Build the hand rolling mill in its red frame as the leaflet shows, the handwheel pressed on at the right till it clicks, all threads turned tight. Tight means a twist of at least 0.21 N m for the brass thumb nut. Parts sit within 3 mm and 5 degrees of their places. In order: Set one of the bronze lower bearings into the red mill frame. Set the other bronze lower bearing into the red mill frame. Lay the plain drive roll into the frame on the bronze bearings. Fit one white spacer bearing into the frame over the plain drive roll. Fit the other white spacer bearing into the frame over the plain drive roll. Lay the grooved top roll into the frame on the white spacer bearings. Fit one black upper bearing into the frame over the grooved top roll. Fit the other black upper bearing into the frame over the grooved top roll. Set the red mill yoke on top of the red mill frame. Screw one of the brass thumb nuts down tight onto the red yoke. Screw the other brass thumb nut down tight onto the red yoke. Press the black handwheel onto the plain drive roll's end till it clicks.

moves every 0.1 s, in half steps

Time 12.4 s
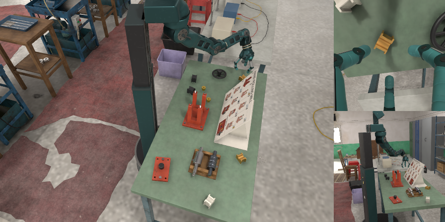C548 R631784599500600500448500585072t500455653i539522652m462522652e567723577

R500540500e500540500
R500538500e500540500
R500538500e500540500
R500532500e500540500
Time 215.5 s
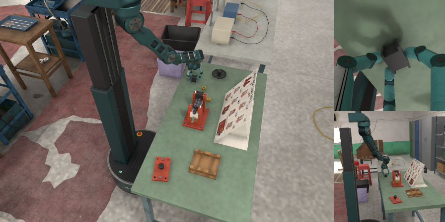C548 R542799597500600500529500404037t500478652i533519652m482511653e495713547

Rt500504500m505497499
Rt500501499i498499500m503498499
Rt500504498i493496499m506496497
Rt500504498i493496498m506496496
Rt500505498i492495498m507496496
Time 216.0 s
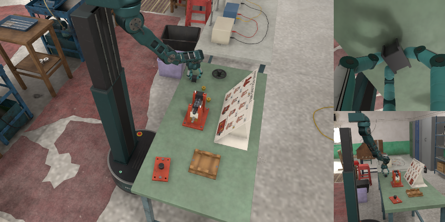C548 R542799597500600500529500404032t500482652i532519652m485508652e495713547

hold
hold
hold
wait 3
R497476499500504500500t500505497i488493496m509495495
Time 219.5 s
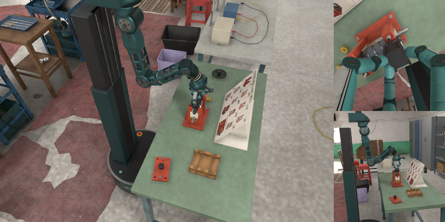C548 R538753498500600499402500482024t500488648i534519653m490506650e465728515

R496510505492498498500
R494512506492498495500
R494510506492498495500
hold
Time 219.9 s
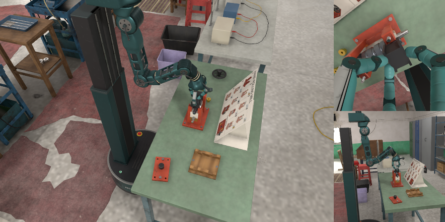C548 R538755499503600494402502481024t500488648i534519653m490506650e461729517

R497502502
hold
hold
hold
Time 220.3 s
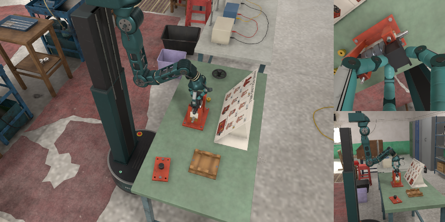C548 R538756499503600493402501481024t500488648i534519653m490506650e461729517

hold
hold
R497500502
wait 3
R497504502500500500500
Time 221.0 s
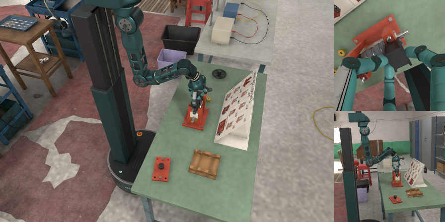C548 R538756499503600493402502481024t500488648i534519653m490506650e461729517

R497510502501500502500
R496516500
R497518499
R497518502
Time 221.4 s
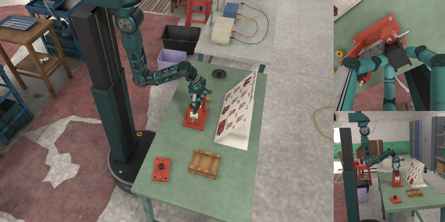C548 R538760499502600494402501481024t500489648i534519653m490506650e460729517

R497518502
R496520500
R496524500
R497524502
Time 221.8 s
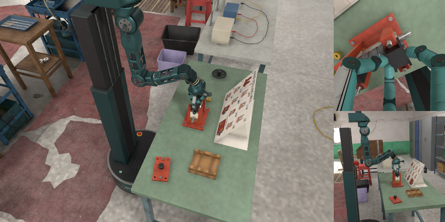C548 R538764499502600494402501481024t500489648i534519653m490505650e458729518

R497522502t500504498
R497514502
hold
hold
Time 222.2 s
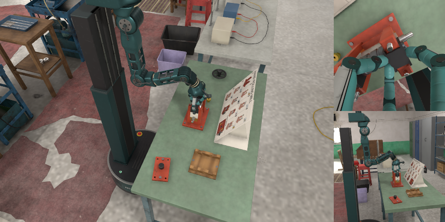C548 R538767499502600494402501481024t500489648i534519653m491505650e457729518

Rm511494493
R496500500t500503499i484491495m508495495
Rt500501500i495497499m503498499
Rt500499500i501500500m499500500
Rt500499500m499501500
Rt500498500i501501500m498501500
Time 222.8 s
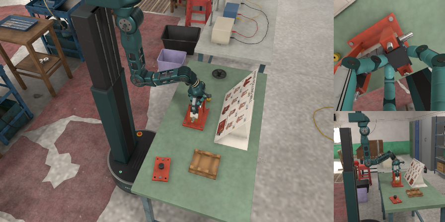C548 R538767499502600494402501481027t500487649i536521653m490506650e457729518

R497502499502500499500t500497500i501501500m497501500
Rt500491501i504502500m492504501
Rt500480502i509505499m479512501
Rt500476503i512507499m473516501
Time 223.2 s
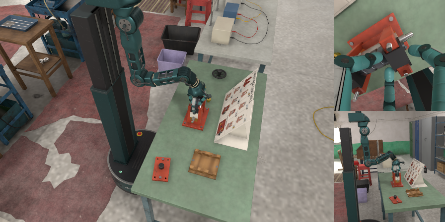C548 R538767499502600495402501481050t500473650i541524653m477513651e457729518

Rt500481502i509505499m481511501
Rt500489501i503502500m491505501
Rt500495501i499499500
Ri497498500
Ri496498500
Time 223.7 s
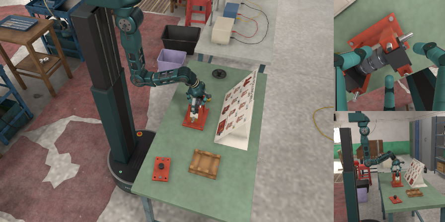C548 R538767499502600495402501481075t500458652i546527652m463521652e457729518

Ri496498500
Ri496498500
Ri496498500
Ri496497500
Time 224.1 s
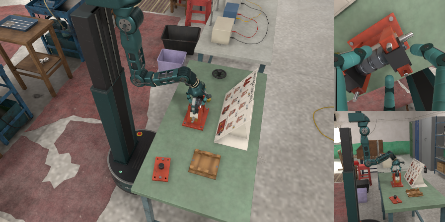C548 R538767499502600495402501481072t500458653i542524652m464521652e457729518

R497496502i495497500
R497478502
R496458498t500503500i498499500m502499500
R486448481t500509500i495497500m507496500
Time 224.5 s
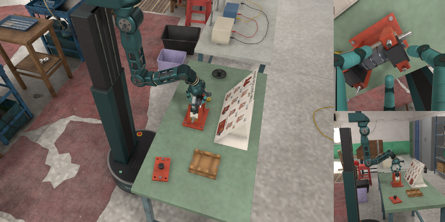C548 R538764499503600495402501480068t500458653i537522652m464521652e458729518

R474452457500498500500t500512500i490494500m510494500
R457476430501494502500t500507500i490494500m510494500
R445504414501494502500t500505500i491495500m504498500
R440520407501494502500t500503500i496498500m503498500
